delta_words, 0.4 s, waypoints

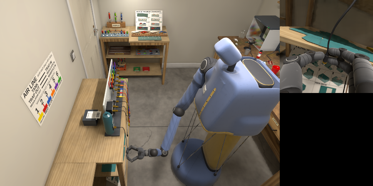R -131 1588 831, -100 9 0, -2 -26 97, 9, tips 0 -17 159, 15 15 160, -15 14 160. Base. Camera 2076, 0 69 73, 100 0 0

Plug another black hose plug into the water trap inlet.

R tipaway 0 close 2t500499500i500492500m500501500 B500500500
